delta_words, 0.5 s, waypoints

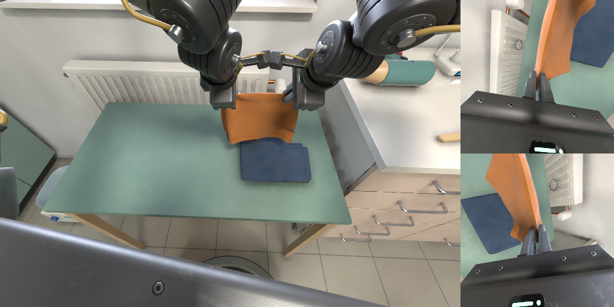R 145 319 408, -14 82 55, 1 -56 83, 7. L -1 319 410, 14 83 54, -1 55 -84, 7. Base. Camera 562, 0 81 58, 100 0 0

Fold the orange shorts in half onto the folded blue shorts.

R right 37 down 6 tipaway 6 close 1 L right 36 down 5 tipaway 6 tipright 1 close 1 B500500500
